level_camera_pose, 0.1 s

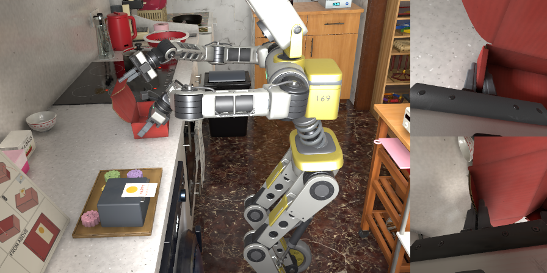R -336 500 1407, -81 43 -39, 46 89 3, 2. L -266 658 1289, -68 74 -3, -6 0 100, 9. Base. Camera 684, -2 47 88, 100 5 0
R416625602419543461546589503002 L433664572432574497494500600009 B500500500

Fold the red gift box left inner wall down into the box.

R415625602427556462560580503000 L434667572429571496494500600000
